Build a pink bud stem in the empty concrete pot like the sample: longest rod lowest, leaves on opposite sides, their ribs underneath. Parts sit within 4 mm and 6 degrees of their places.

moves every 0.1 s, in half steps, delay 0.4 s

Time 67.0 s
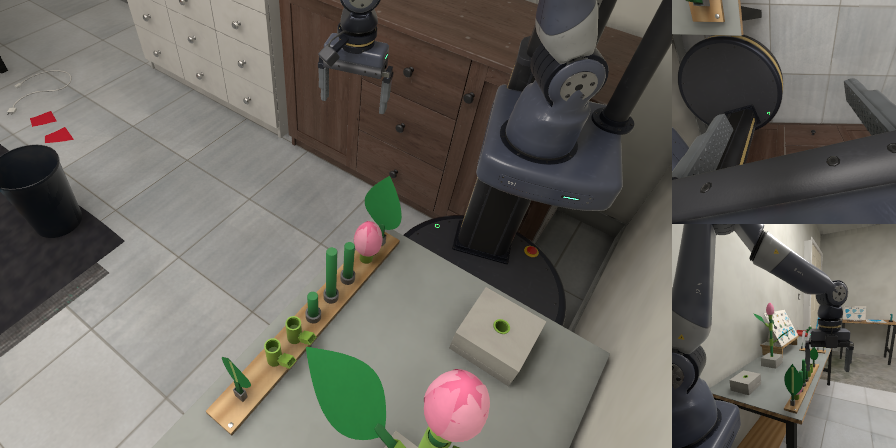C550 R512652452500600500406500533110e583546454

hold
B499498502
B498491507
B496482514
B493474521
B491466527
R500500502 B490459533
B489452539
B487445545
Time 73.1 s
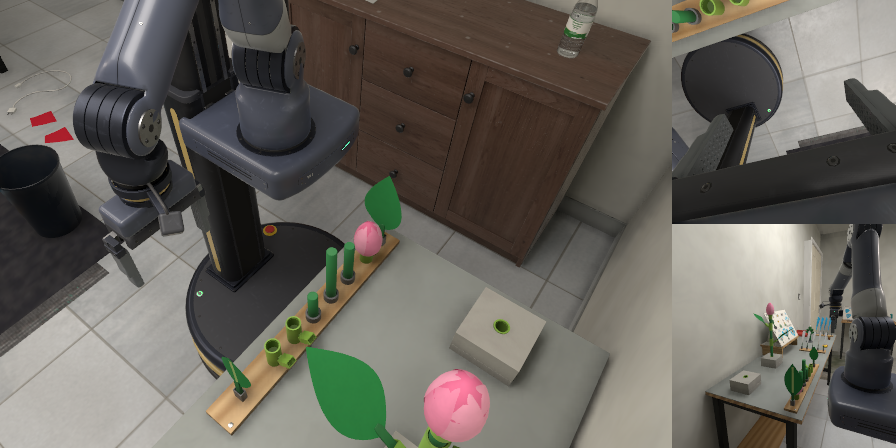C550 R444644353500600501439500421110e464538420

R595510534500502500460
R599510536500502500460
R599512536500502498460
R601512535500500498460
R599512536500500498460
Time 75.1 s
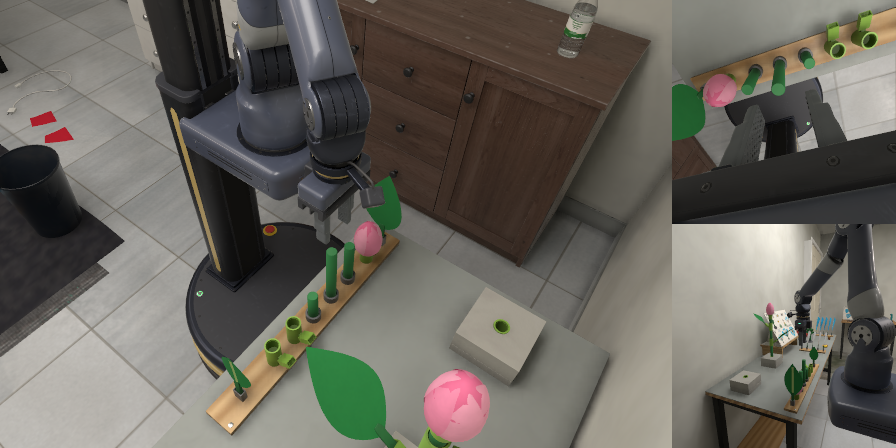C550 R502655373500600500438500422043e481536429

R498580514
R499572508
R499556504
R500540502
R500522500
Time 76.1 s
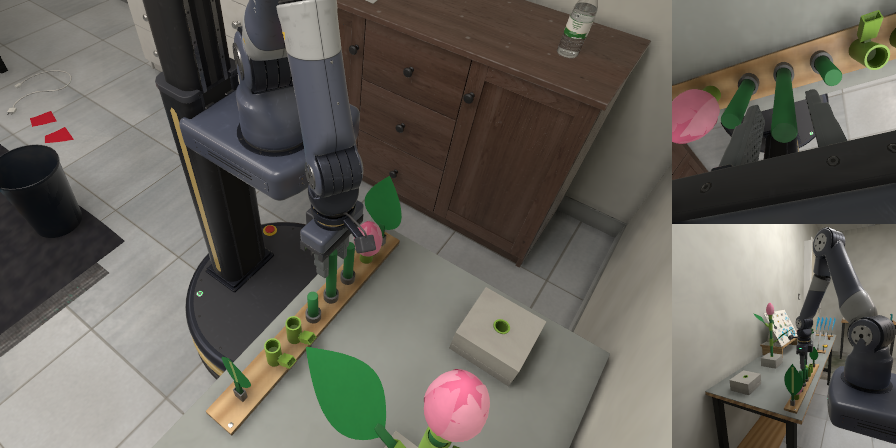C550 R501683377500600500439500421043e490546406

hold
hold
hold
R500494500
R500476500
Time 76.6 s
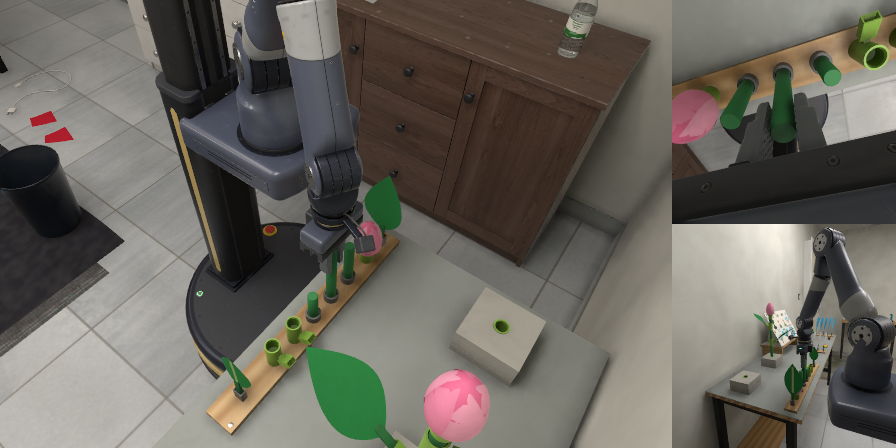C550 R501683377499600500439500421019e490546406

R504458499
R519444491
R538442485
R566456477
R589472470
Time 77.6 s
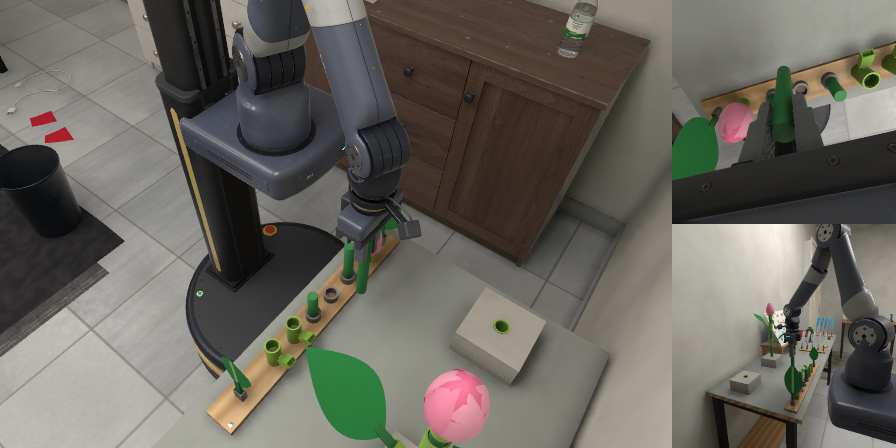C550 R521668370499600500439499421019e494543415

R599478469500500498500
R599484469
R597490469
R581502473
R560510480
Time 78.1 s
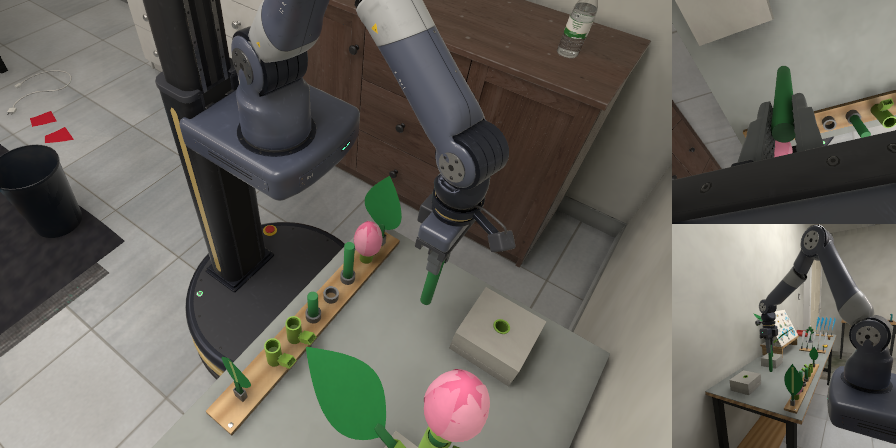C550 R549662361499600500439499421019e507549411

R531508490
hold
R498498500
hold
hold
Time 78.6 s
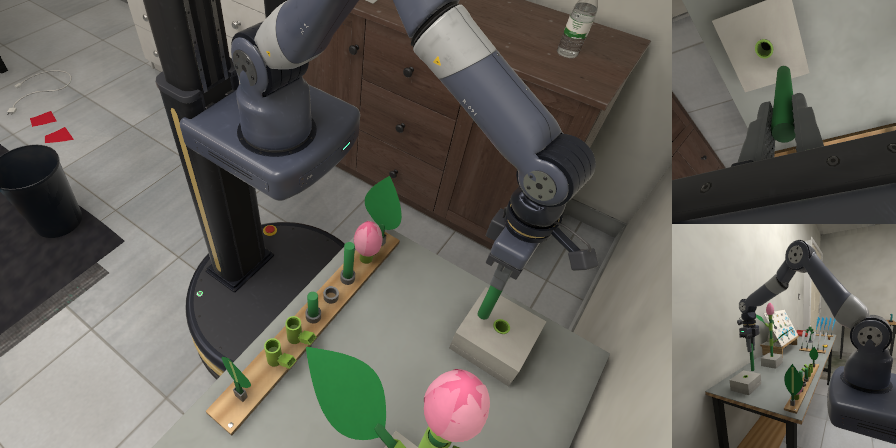C550 R568663354499600500439500421019e518559405

hold
hold
R496496501
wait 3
R518508502
R536516499
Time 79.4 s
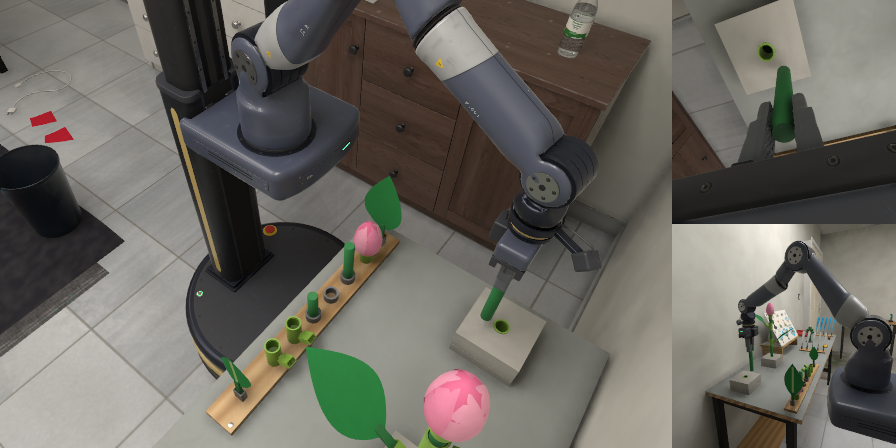C550 R568663354500600500439500421019e518559405

R538520499
R532518500
R520518501
R506518501
R498518500
R498522500
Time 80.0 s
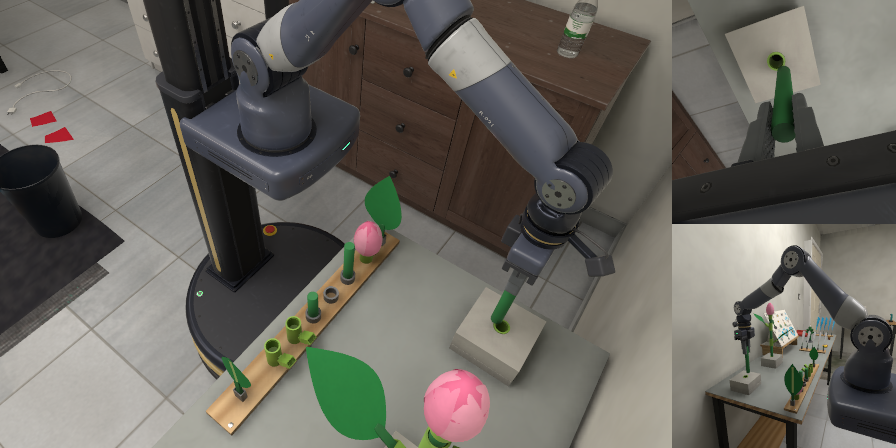C550 R575666354499600500439499421019e523564404

R498528500
R498532500
R498534500
R498534500
R498528502
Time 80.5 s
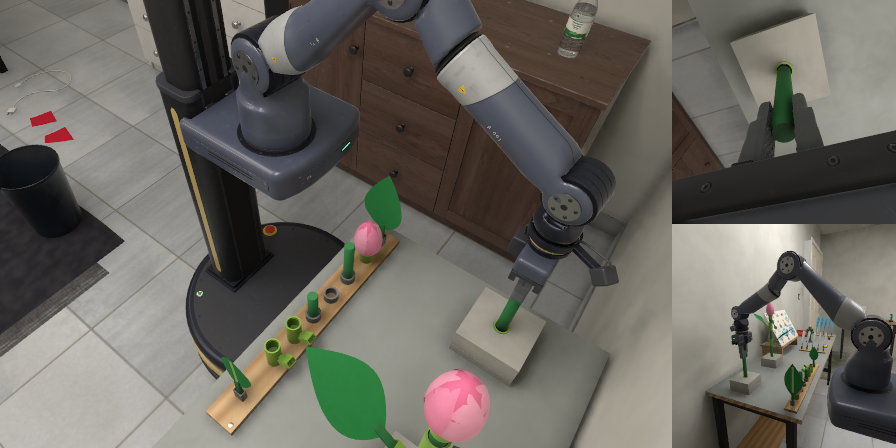C550 R577672354499600500439499421019e525567402

R498522502
R498510502
R498504500
hold
hold
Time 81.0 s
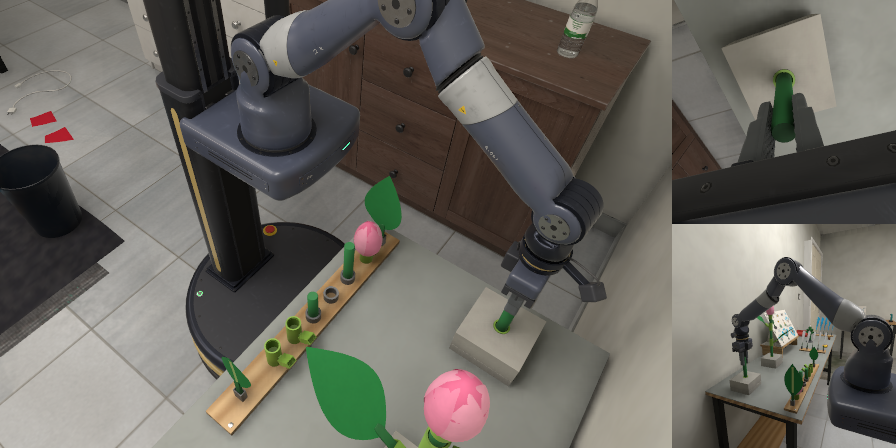C550 R577681354499600500439499421019e528571400

R498504502500500500514
hold
hold
R498498500
R496482501500500498509
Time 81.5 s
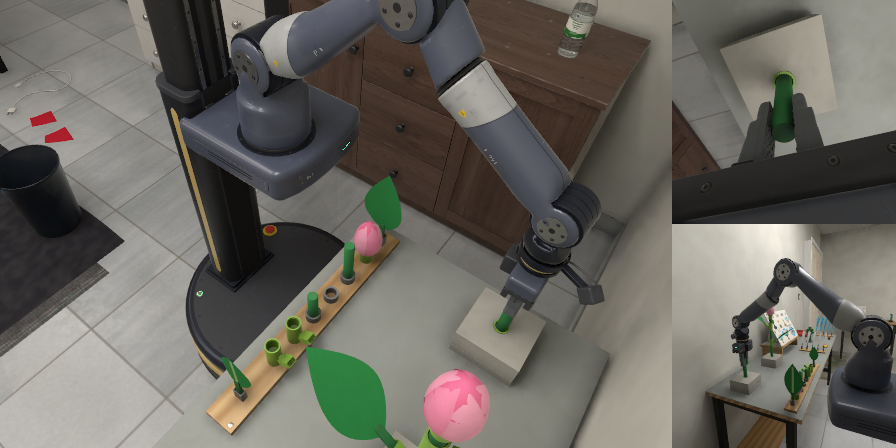C550 R577682354499600500439499421021e528572400

R496452501
R483434508
R460436521
R433460531
R414494535
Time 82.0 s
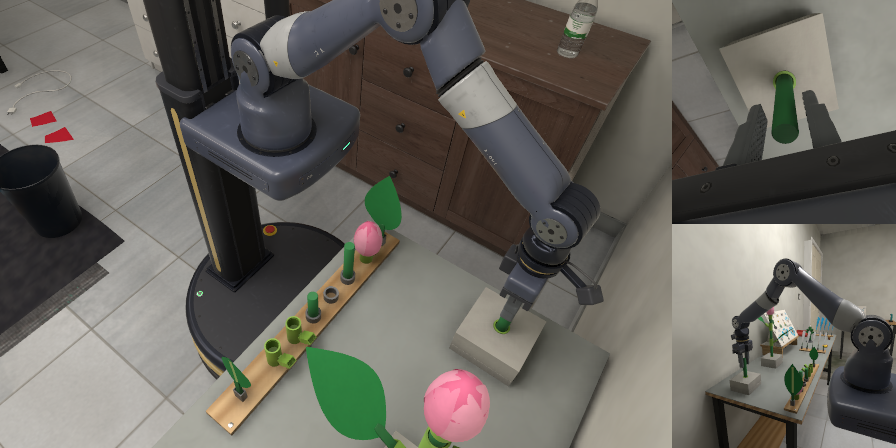C550 R577680354500600500439500421042e526569401

R401520533
R397528528
R395528518
R394528504
R394528494
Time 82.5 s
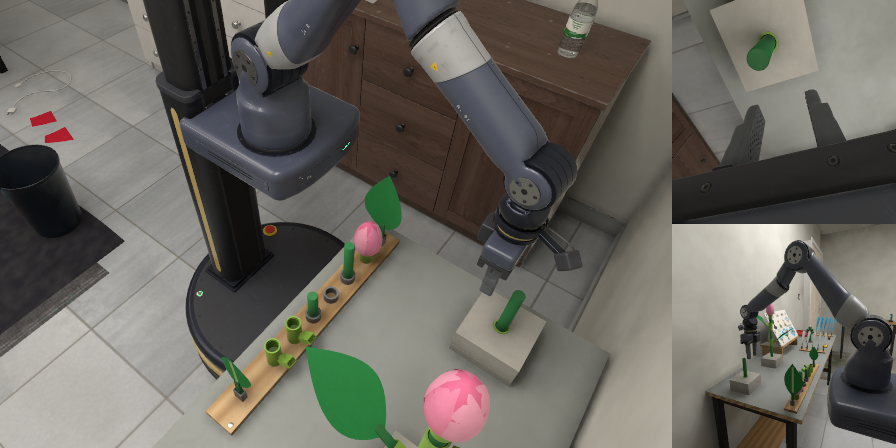C550 R558671362500600500439500421042e515556407

R396528487
R393528484
R397528481
R395528481500500502500
R395528481
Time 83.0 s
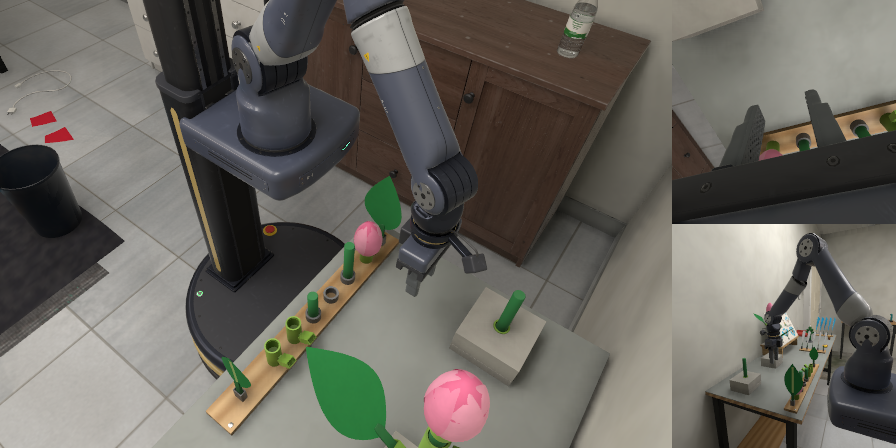C550 R533679363501600500439500421042e503552404

R395530481
R397532481
R408532488
R425530494
R451522496
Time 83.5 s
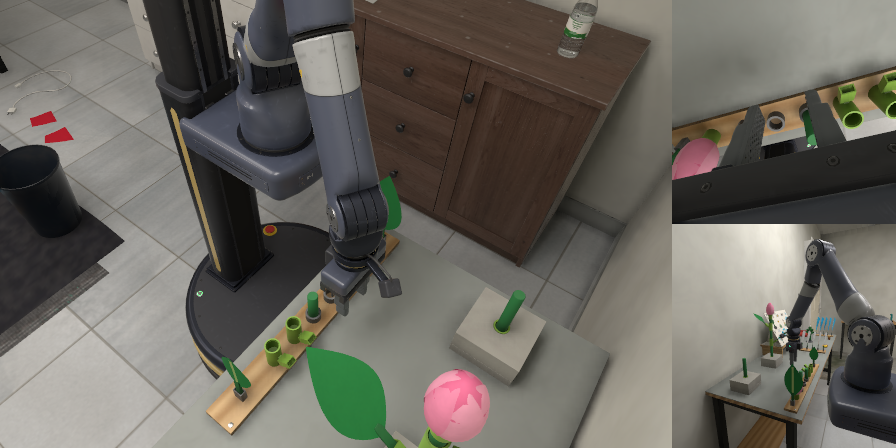C550 R501688357501600500439501421042e490554395

R480510499
hold
hold
hold
hold
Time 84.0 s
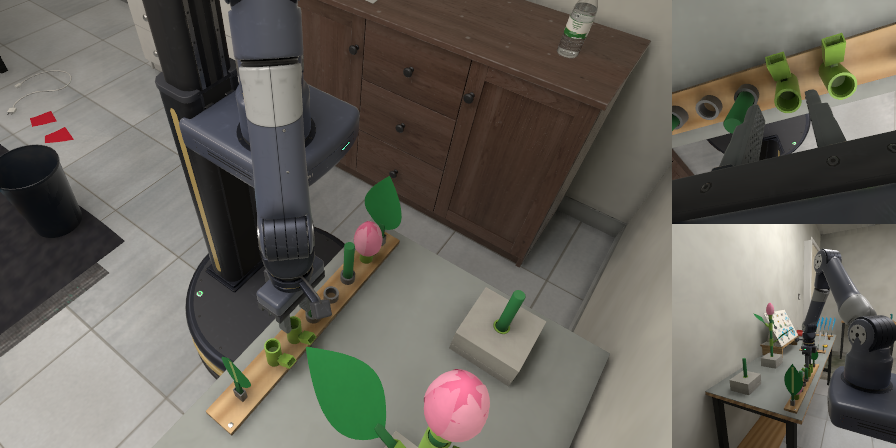C550 R484694355501600500439501421042e480558388

hold
R502498500
hold
hold
R500500502
hold
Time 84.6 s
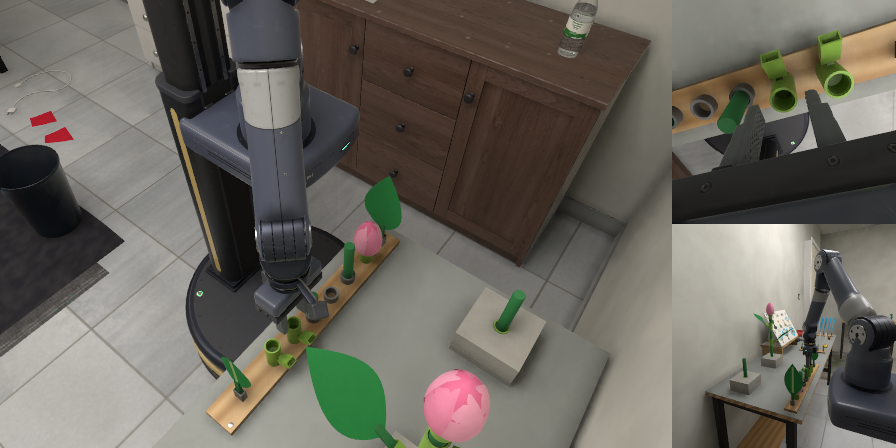C550 R485694355500600500439500421042e481558388

R500504502
R498520502
R498538502
R498540502
R498534502
R498518502
hold
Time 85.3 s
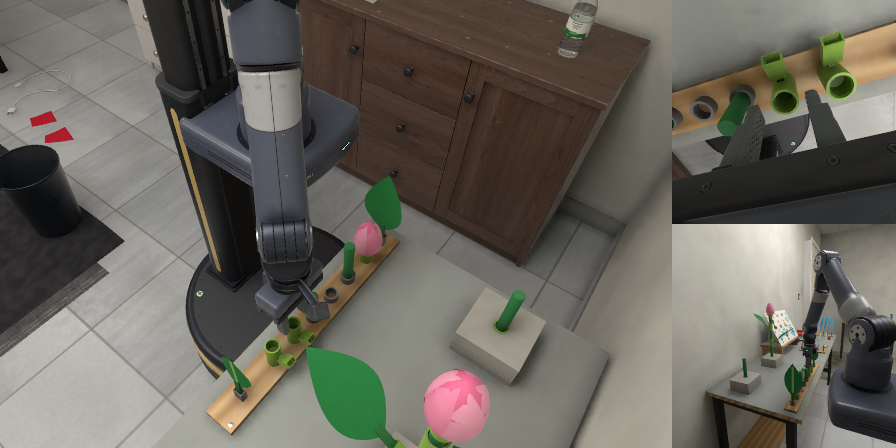C550 R485697355500600500439500421042e481561385

hold
R500498500500498500460
R500500500500498500460
R500500500500500500460
hold
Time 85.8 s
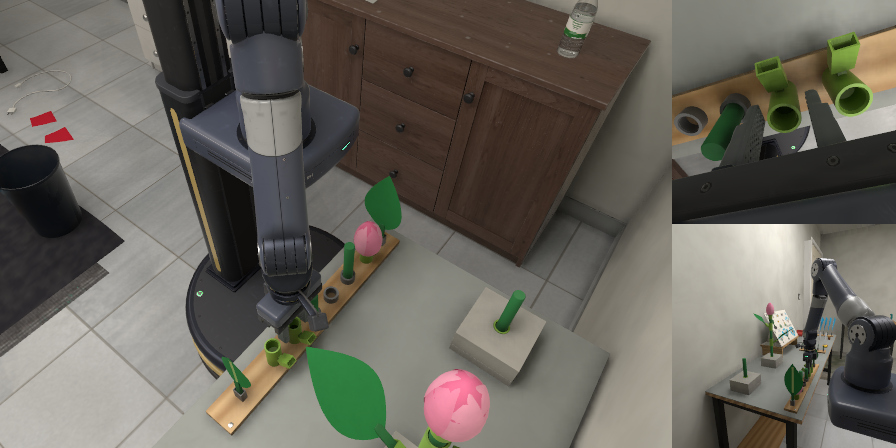C550 R484703356500600500439500421042e481564382

hold
hold
R500494502
R500476502
R502456500
R512442496500496500500
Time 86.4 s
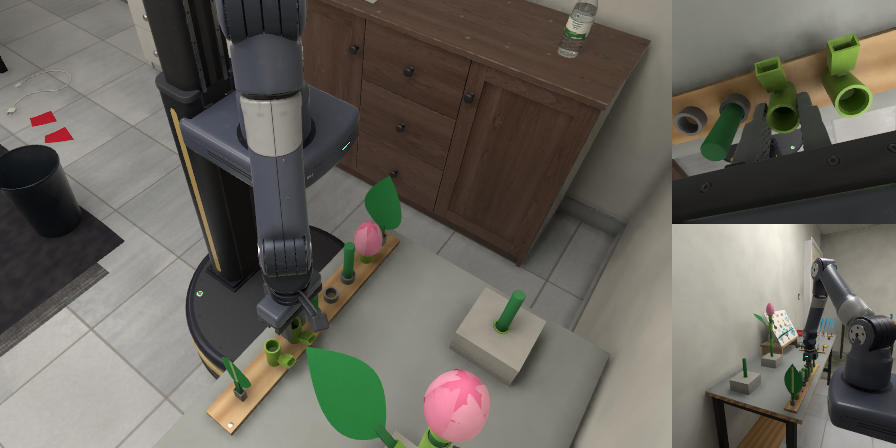C550 R484703355500600500439500420027e481564382

R524438495500492500500
R542448499500482500500
R557464503500470500500
R563470504500464500500
R563470504500464500500
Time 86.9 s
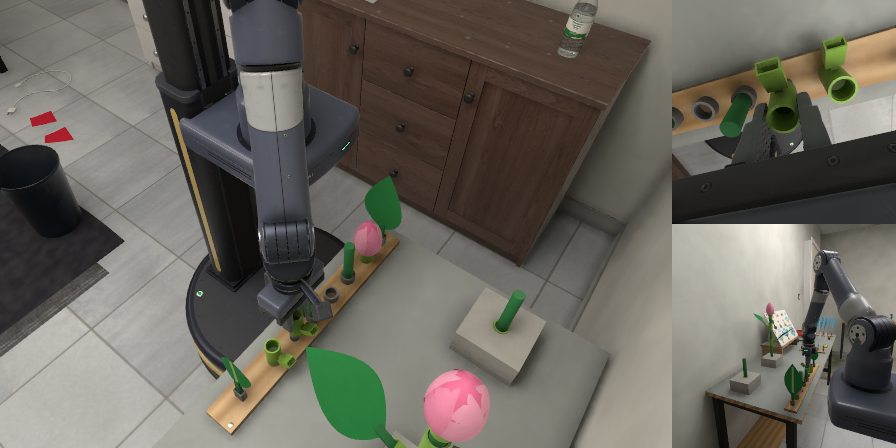C550 R487691355500600500442500419027e482556390

R561472506500464500500
R561472504500464498500
R561472504500464498500
R563472506500464500500
R561472506500464500500
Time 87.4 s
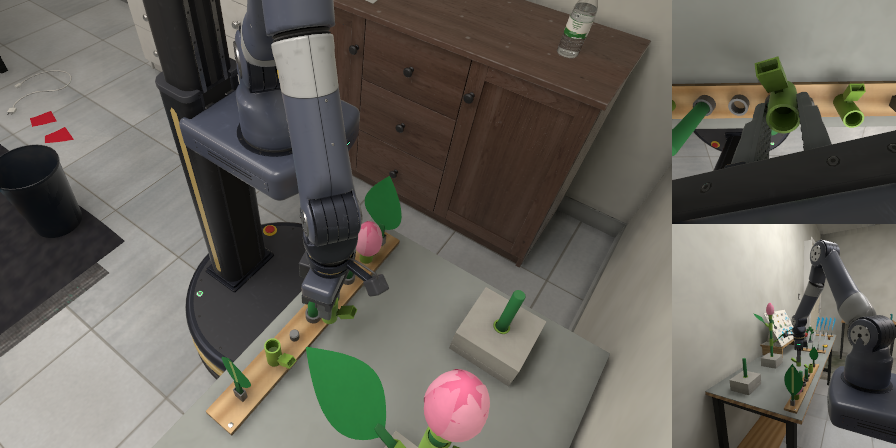C550 R504683355499600500470500404027e490552398

R563472504500464500500
R561472504500464498500
R563472504500464498500
R561470506502464500500
R561472506502464500500
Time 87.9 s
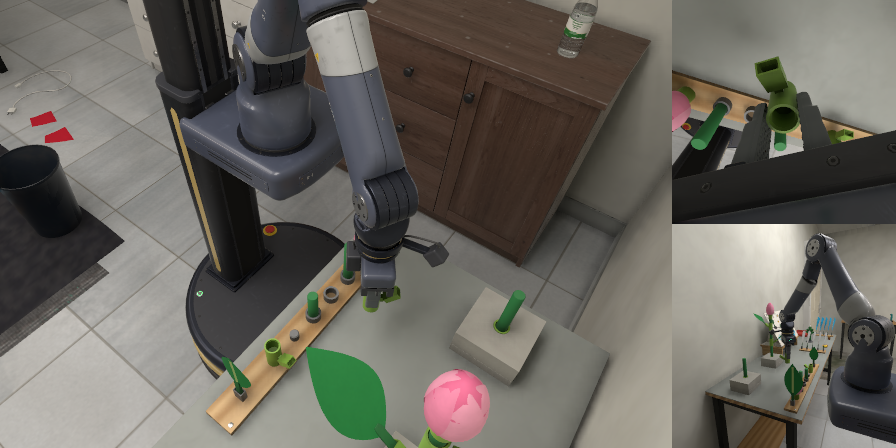C550 R521675356499600500505500400027e497550403

R561472504500464500500
R561472504500464500500
R561470504500464498500
R561472504500466498500
R563472506500464500500
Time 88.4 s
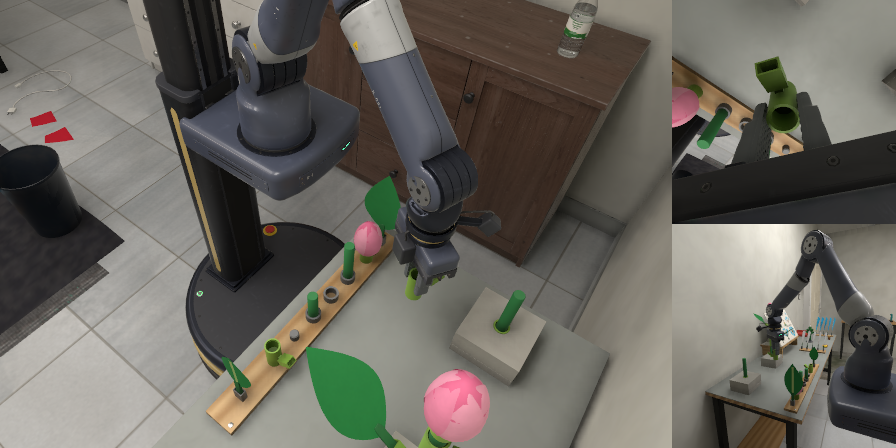C550 R538667358499600500539500408027e503550407

R561472506500464500500
R567472505500464498500
R571478505500468498500
R567496503500478500500
R559508502500490500500
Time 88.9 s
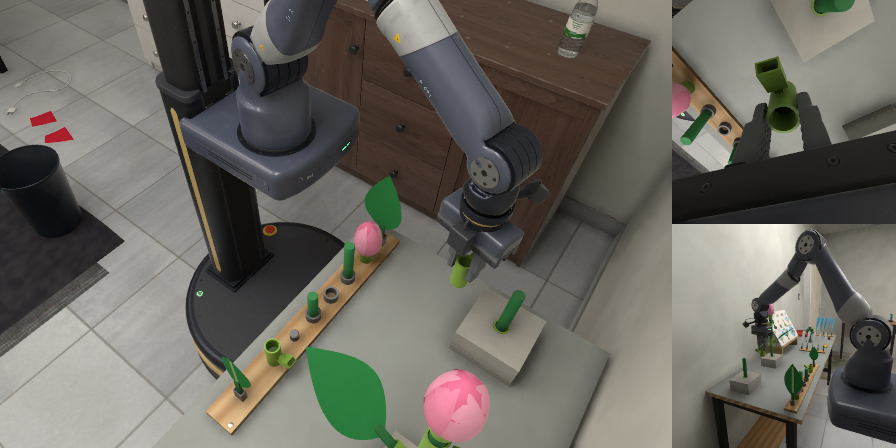C550 R556660359499600500567500426027e510551410

R534508502500496498500
R510502503
hold
hold
hold
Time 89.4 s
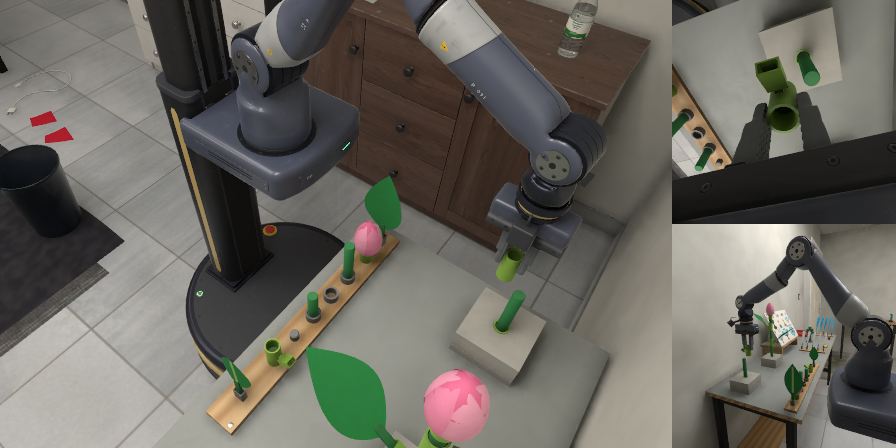C550 R572659359500600500580500440027e518557409

hold
R496498501
hold
R496498501
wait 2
R512504484
R524510471
R522516471
R514516482
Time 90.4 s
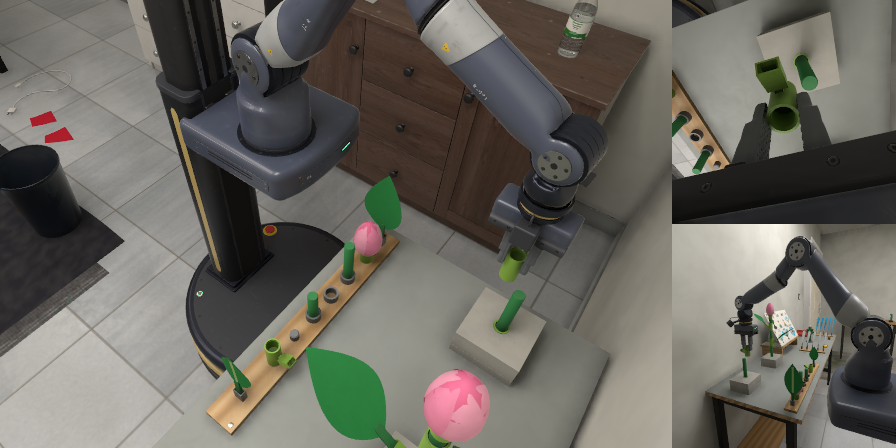C550 R572659359500600500580500439027e518556409

R505518493
R502520498
R500526500
R498532500
R496530502
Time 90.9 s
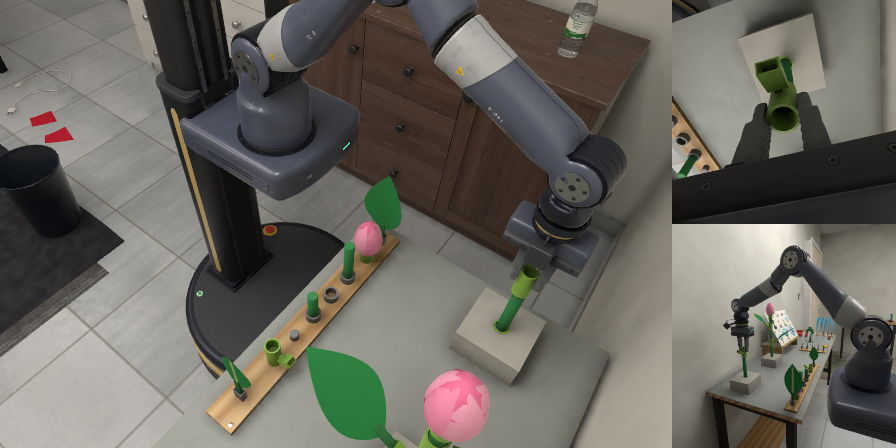C550 R577664354500600500580500439027e522563404

R498522500
R498512500
hold
hold
R498506502500500500514
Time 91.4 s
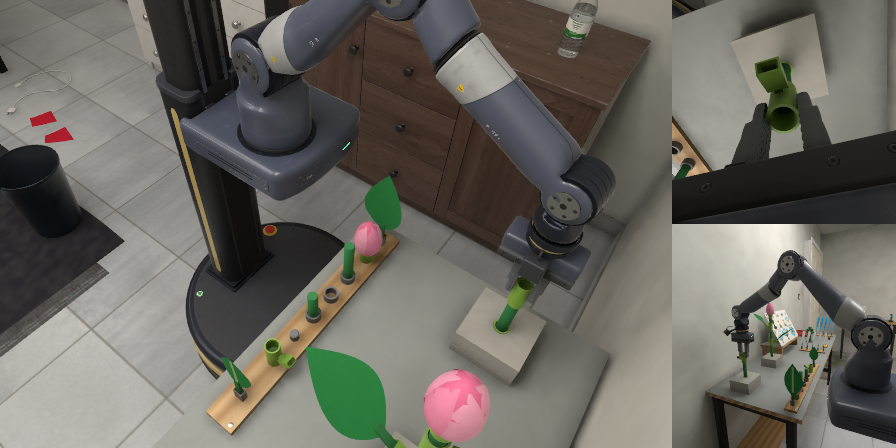C550 R577670353500600500580500439027e524566402

hold
hold
R498500500
hold
hold
R496482502
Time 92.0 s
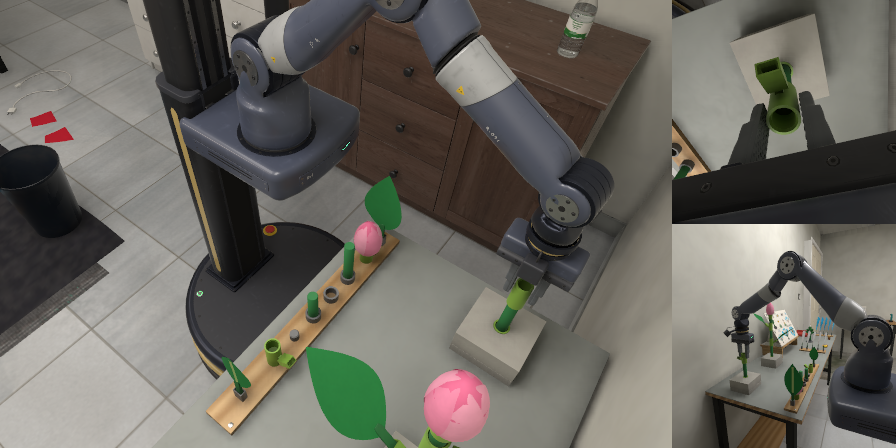C550 R577672354500600500580500439041e525566402

R495454505
R486438514500506500500
R471440528500514500500
R464454537500524500500
R467470539500530500500
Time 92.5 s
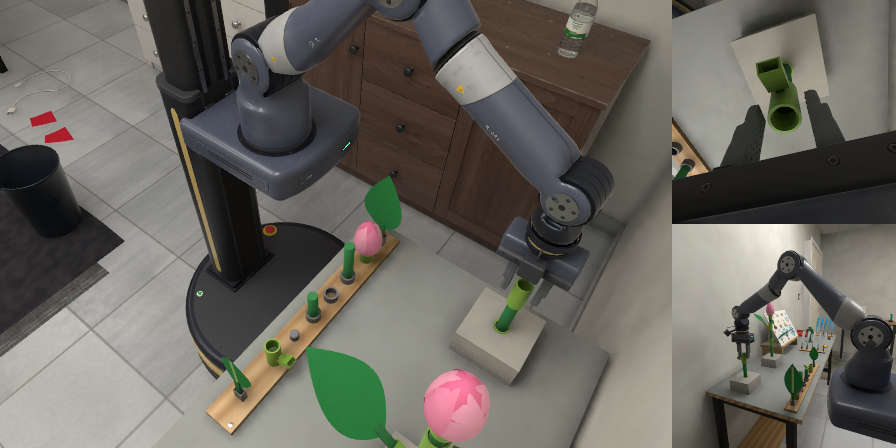C550 R576665354500600500579500439041e523564404

R467480541502534502500
R467482543502534502500
R467482541500534500500
R467482541500534500500
R469484540500534500500
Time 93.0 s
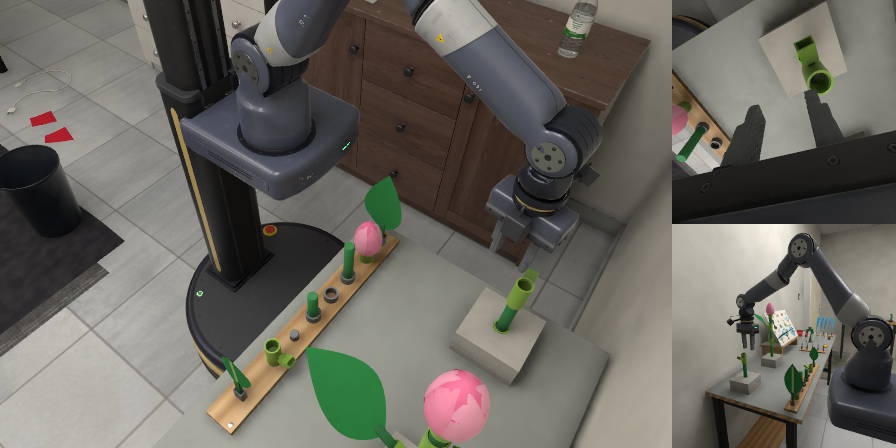C550 R568656363500600500563500423041e515553412

R469486542502534500500
R467488543502534500500
R467490541500534500500
R467490541500534500491
R467492541500534502500
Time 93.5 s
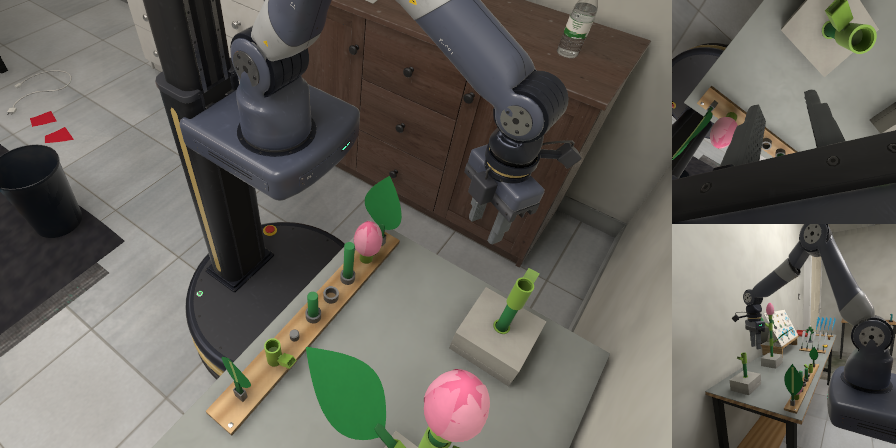C550 R559652376500600500532500405041e507545421

R467496541502534502500
R467498543502534500500
R467500543500534500500
R467500543500534500500
R467502541500534500500
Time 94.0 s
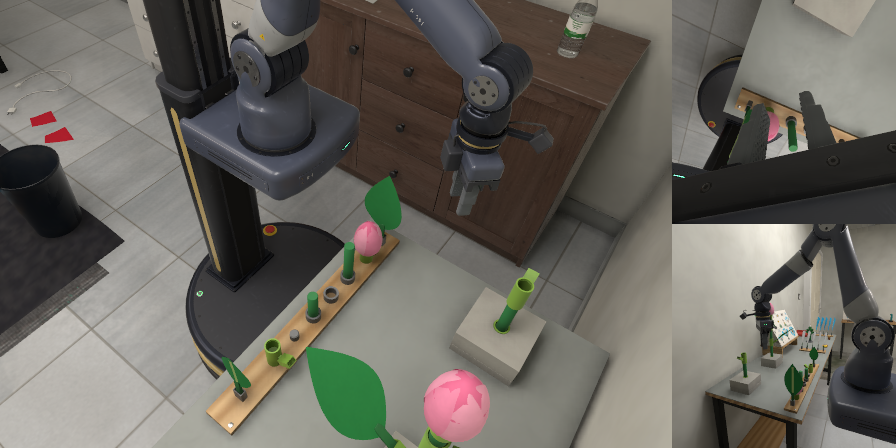C550 R551650387500600500499500400032e499539429

R467504543500534500500
R467506543502534500500
R467506543502534500500
R465506543500534500500
R462510547500534500500
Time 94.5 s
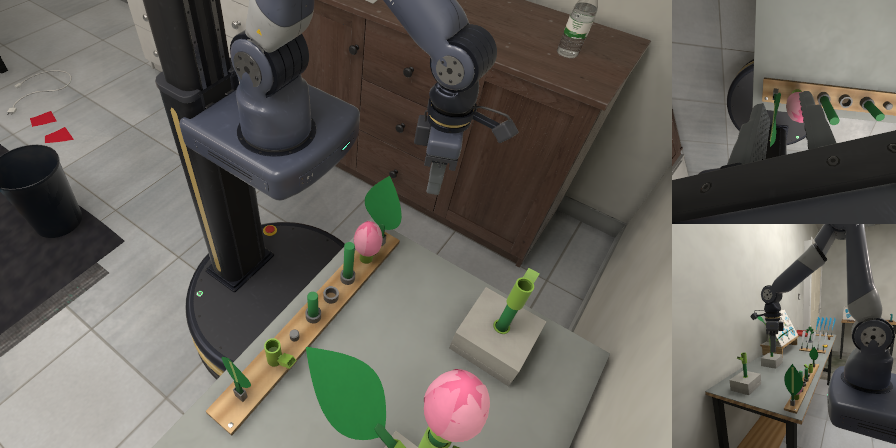C550 R542651399500600499467499406032e492536436

R464516547502528500500
R465522545502516500500
R474520534500506500500
R486510516
hold
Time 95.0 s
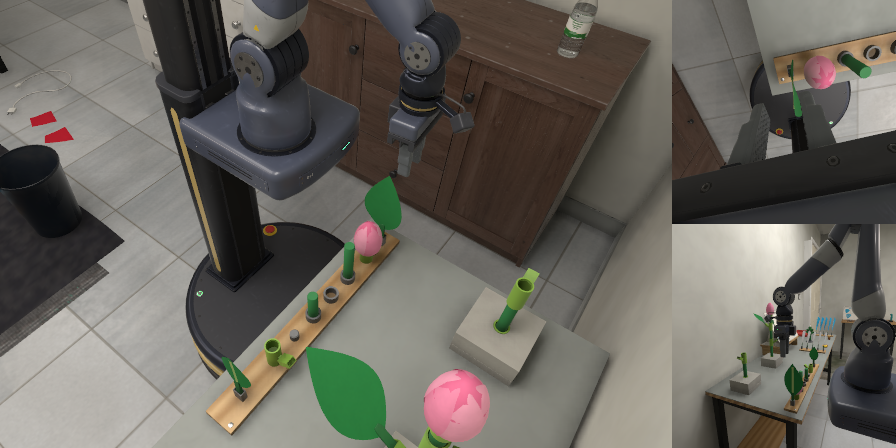C550 R532654411500600500441500419032e484534443

hold
hold
hold
hold
R502500498
hold
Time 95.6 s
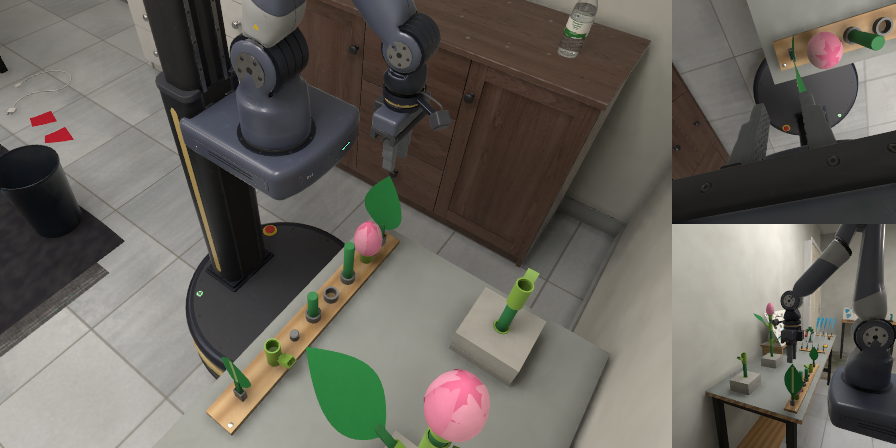C550 R530656415500600500440500420032e483533444

hold
hold
R493518491496500497500
R488538481491500493500
R491552481489502489500
R496560486484502488500
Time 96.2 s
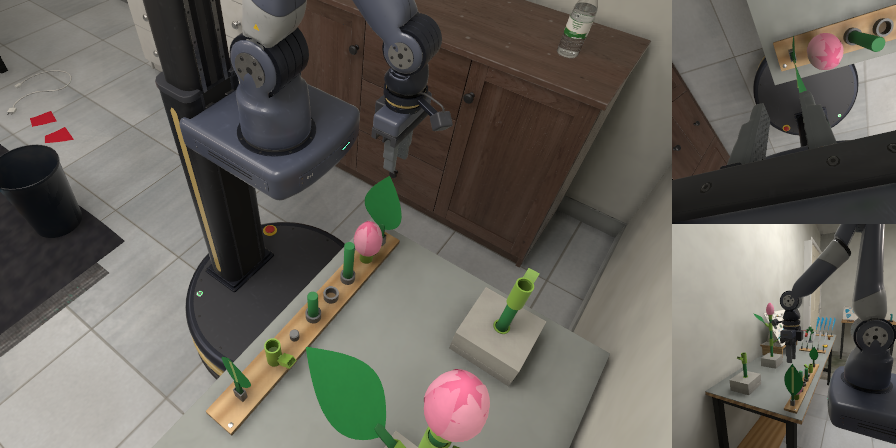C550 R530657414500600499440500420032e483533444

R499564490482500488500
R501564494485500490500
R502554498491500491500
R500540500495500495500
R498520500
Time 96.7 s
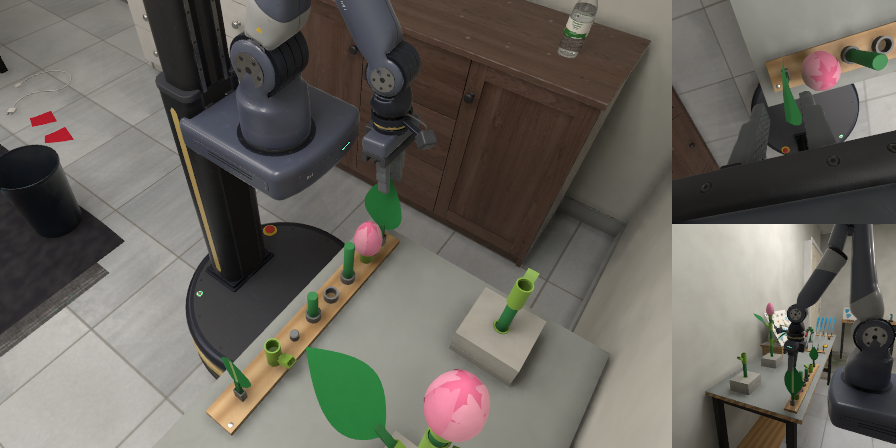C550 R529671410509599488440496420032e493536437

hold
hold
R500500500500500500468
R500500500
hold
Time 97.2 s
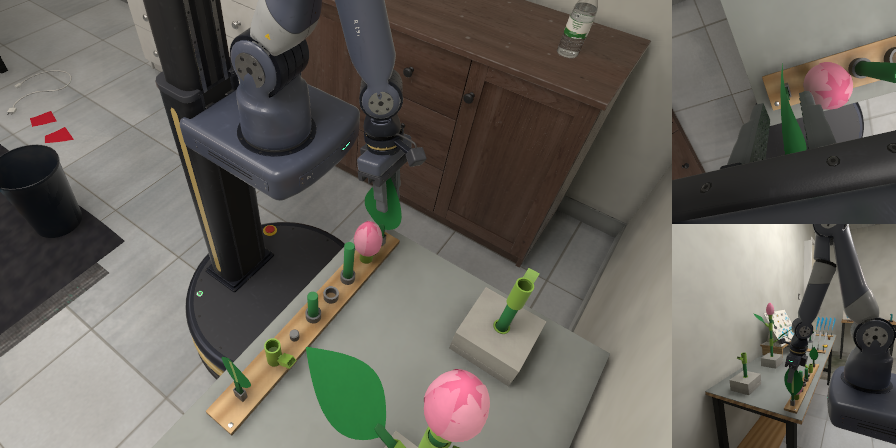C550 R529680410513598483439495421032e504540431

hold
hold
hold
R498496498
R498478498
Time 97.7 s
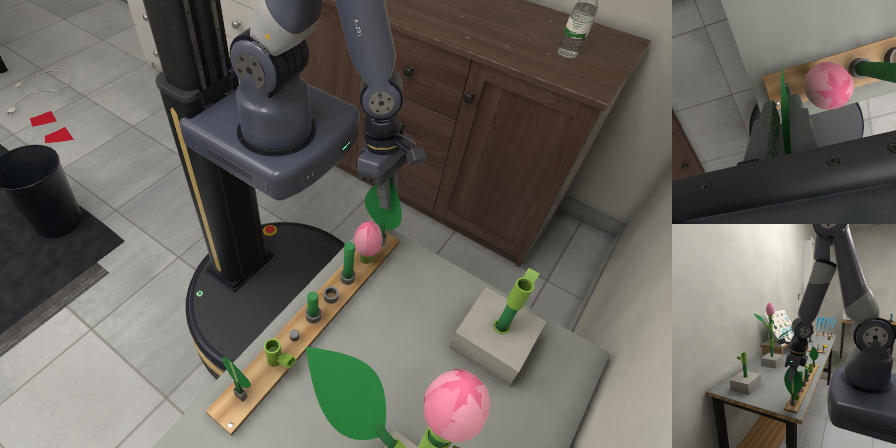C550 R529680410513598483439495421004e504540431

R500458500
R502446500
R509442495498500502500
R530446486491500507500
R556452479483500512500
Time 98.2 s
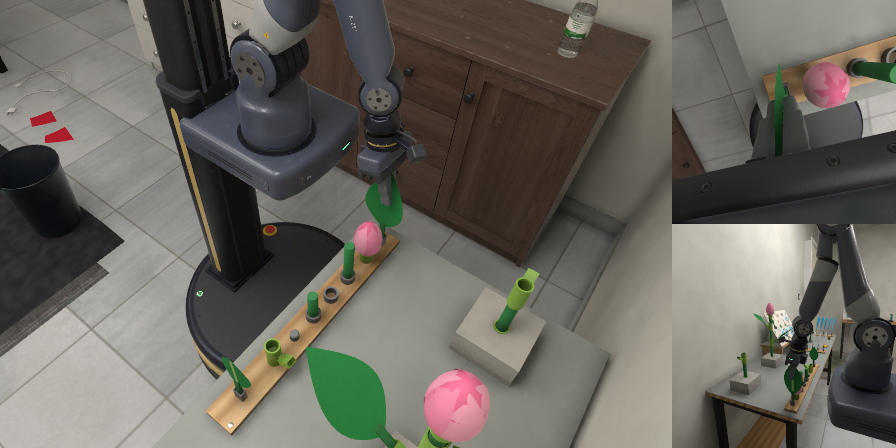C550 R529675410513598483439495421003e498538435

R571460475478500517500
R575466472474500519500
R577468472472500520500
R579468474471500522500
R577468474471500522500
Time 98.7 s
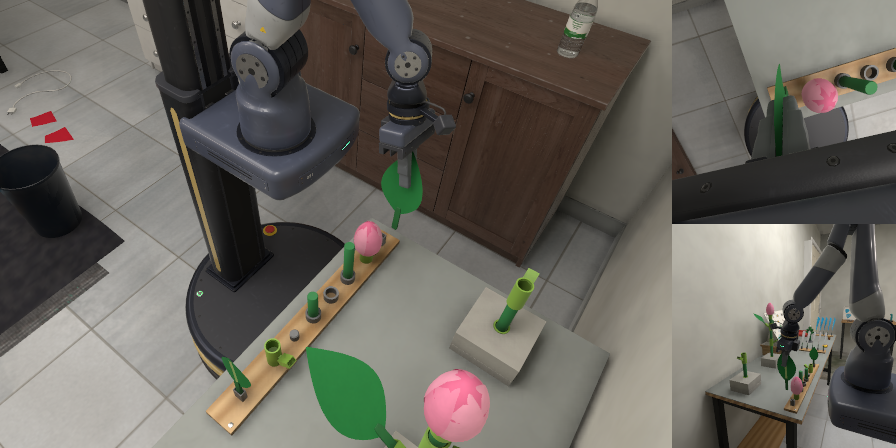C550 R542660405503595470441478423003e493535442

R577468474472500520500
R577466474472500520500
R576466476472500520500
R576466476472498520500
R577466474473498522500
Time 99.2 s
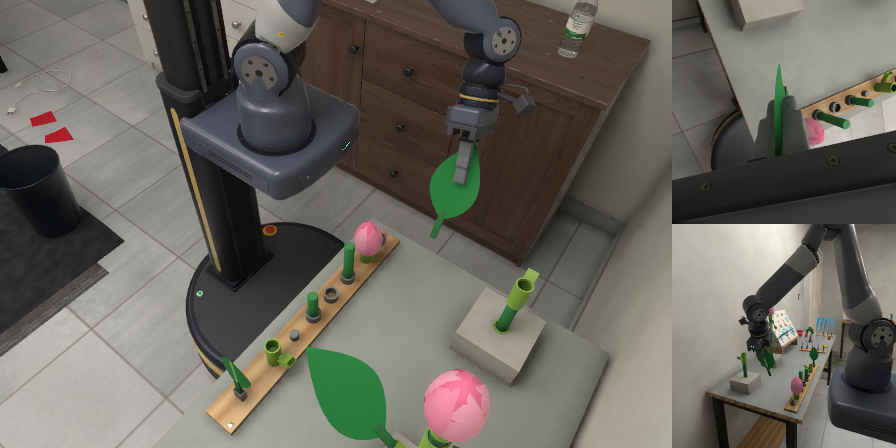C550 R562652399486584448447449432003e512542442

R581468471473500522500
R581472469474500517500
R569486469483498512500
R552498469491498505500
R527502478
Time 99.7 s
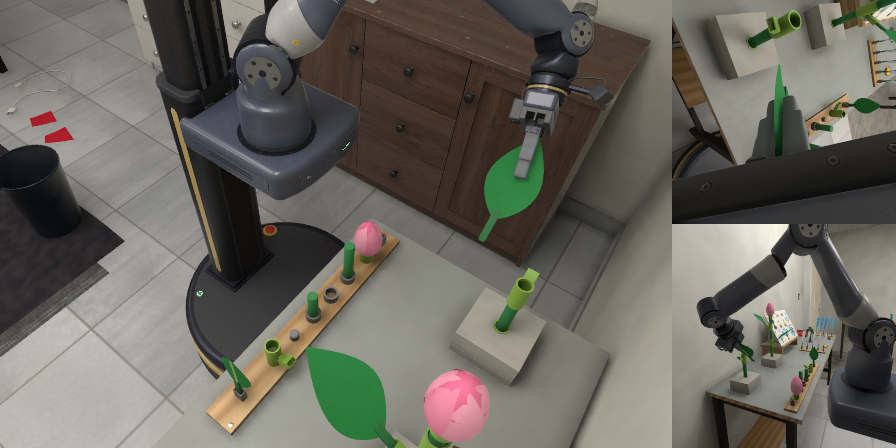C550 R584643392471564429460424448003e533556443

R507502493500500500500
hold
hold
R496498499
hold
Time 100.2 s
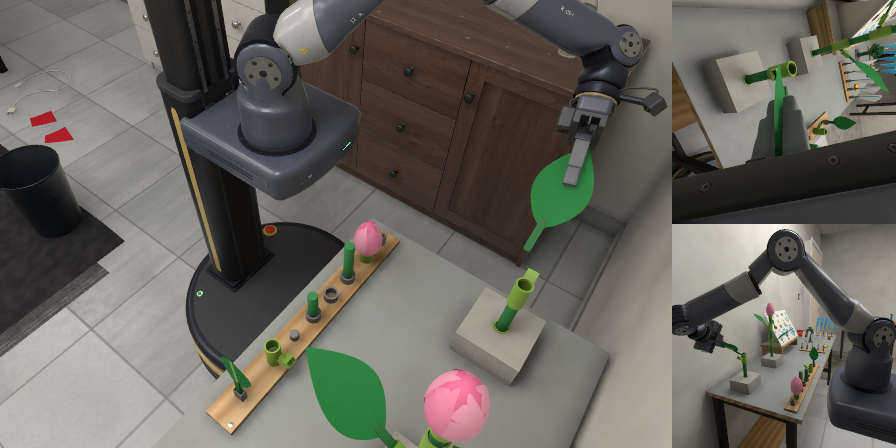C550 R596642386467556424465418455003e543566441

R494496499
hold
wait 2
R513508492498500500500
R526516484
R524520481498500502500
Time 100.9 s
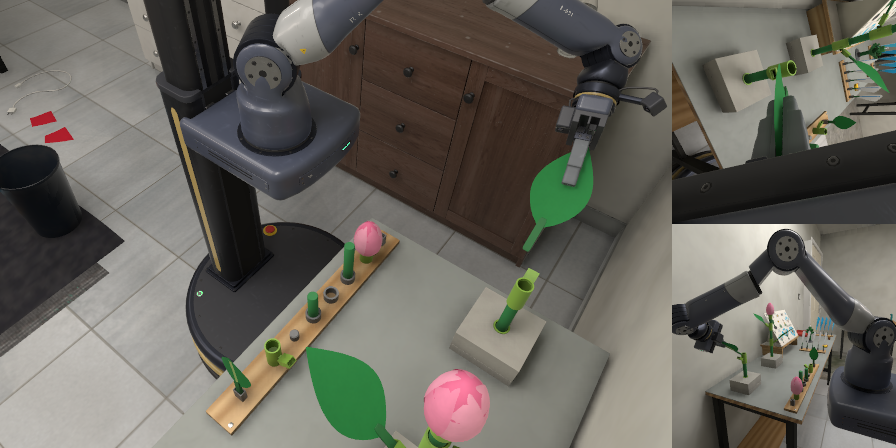C550 R596642386467556424465418455003e542566441

R514516482
R502514486
R492510487
R488510487
R488510487
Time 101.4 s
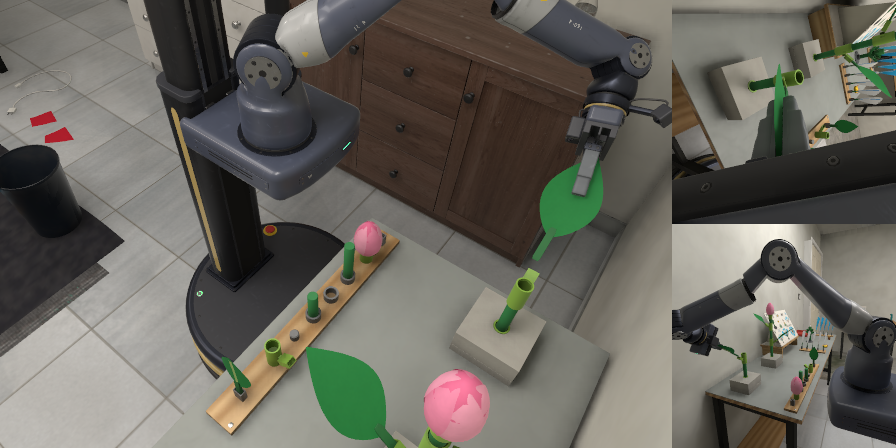C550 R601646382466555423466417456003e547572439

R484514484
R481516480
R484514482
R488512485
R491506493
